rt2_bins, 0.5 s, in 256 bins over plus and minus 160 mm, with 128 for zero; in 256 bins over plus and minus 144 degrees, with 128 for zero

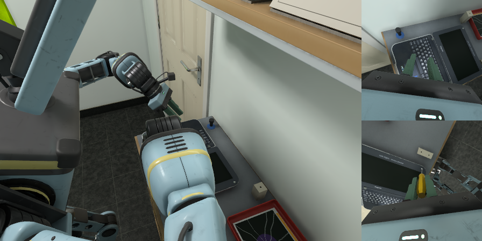R 363 -150 137, 0 2 -100, -84 -55 -1, 19. L 486 127 146, 54 -33 -77, -52 -86 0, 31. Base. Camera 290 -484 663, 24 72 -65, 94 -35 -3

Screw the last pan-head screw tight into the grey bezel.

0 129 128 133 128 127 166 255 128 128 128 128 128 128 183 128 128 128
